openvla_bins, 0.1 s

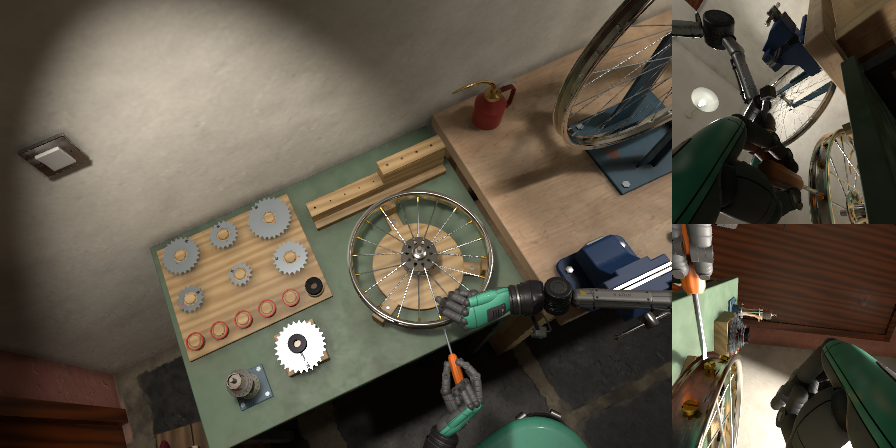R 218 157 1038, -71 -27 66, -67 56 -49, 0, tips 21 44 80, 18 48 124, 6 44 75, -10 40 66, -23 39 60. L 256 305 1072, -21 -95 24, -89 29 36, 11, tips 15 -32 124, 24 -58 125, 6 -58 125, -10 -43 56, -22 -42 51. Base. Camera 1181, -11 -39 -91

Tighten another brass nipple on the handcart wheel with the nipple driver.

128 128 128 128 128 128 0 128 128 128 128 128 128 128 128 128 128 128 128 128 128 128 127 128 128 139 165 121 0 128 128 128 128 128 128 128 128 128 128 128 128 128 128 128 128 128 128
